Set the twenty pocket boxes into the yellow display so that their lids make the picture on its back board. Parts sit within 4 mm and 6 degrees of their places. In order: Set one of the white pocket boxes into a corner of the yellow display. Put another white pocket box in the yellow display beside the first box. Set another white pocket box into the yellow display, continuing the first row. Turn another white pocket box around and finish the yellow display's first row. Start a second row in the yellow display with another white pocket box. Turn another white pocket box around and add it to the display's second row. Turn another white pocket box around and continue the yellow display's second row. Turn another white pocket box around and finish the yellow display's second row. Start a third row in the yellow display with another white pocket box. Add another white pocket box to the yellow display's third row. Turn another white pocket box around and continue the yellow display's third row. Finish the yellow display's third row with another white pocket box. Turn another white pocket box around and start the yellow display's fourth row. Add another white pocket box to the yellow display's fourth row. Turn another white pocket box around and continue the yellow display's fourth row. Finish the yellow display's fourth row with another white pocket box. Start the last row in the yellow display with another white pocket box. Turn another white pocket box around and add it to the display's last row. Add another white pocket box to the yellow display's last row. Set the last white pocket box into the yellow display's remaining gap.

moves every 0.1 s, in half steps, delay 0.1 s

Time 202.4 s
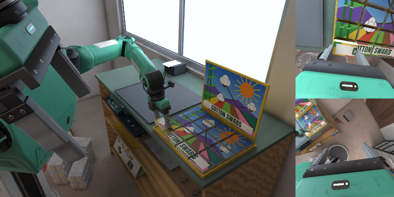C531 R481543308537592514516509402110e389525250 L511656456515599497551489415074e467591542

L496528499
L496524499
L496514499
L496508501
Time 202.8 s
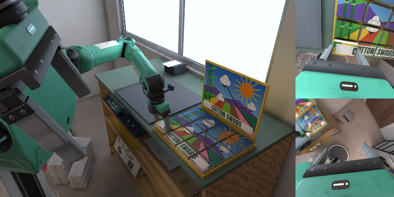C531 R481543308537592514516509402110e389525250 L511660455515599497551489415074e467593541

L492508501498502502500
L494510503494502511500
L498510502487502521516
L500506502489502516500
